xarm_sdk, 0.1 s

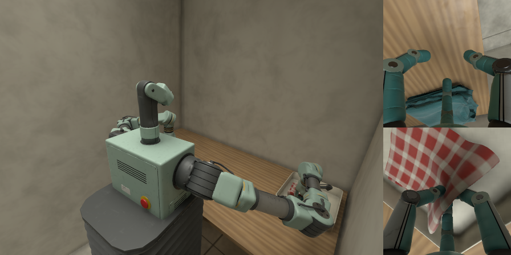R 594 -512 856, 40 -8 -91, -90 17 -41, 2, tips 0 -11 146, 5 5 143, -7 5 144. L 406 260 960, 0 0 -100, -100 0 0, 60, tips 0 38 147, 33 -19 146, -32 -19 146. Base. Camera -363 -441 1531, 77 53 -36, 57 -82 2
right.set_servo_cartesian([593.7, -511.9, 856.1, -155.9, 0.0, -100.8])
right.set_gripper_position(10)
right.move_thumb(0.0, -11.3, 145.9)
right.move_index(5.0, 5.0, 143.4)
right.move_middle(-6.6, 4.7, 144.3)
left.set_servo_cartesian([406.1, 260.0, 960.0, 179.7, 0.2, -89.8])
left.set_gripper_position(357)
left.move_thumb(0.0, 38.0, 146.7)
left.move_index(32.8, -19.0, 146.4)
left.move_middle(-32.4, -18.9, 146.4)
base.move(0.0, 0.0, 0.0)

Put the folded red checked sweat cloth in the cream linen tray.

right.set_servo_cartesian([592.1, -511.1, 854.8, -155.9, 0.0, -100.8])
right.set_gripper_position(0)
right.move_thumb(0.0, -2.2, 141.2)
right.move_index(-1.7, -0.6, 139.2)
right.move_middle(2.1, -1.6, 138.6)
left.set_servo_cartesian([406.1, 260.3, 959.9, 179.7, 0.2, -89.8])
left.set_gripper_position(355)
left.move_thumb(0.0, 37.8, 146.0)
left.move_index(33.0, -19.2, 146.3)
left.move_middle(-32.5, -19.0, 146.3)
base.move(-0.1, 0.1, 0.0)
